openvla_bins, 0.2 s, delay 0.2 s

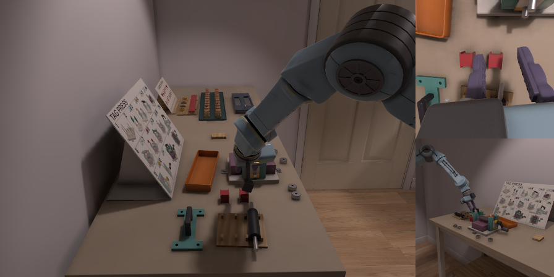R 90 83 860, -9 54 84, 98 -11 17, 37. Base. Camera 529, -3 -91 -41

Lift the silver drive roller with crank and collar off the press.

132 116 134 116 89 104 131 128 128 128
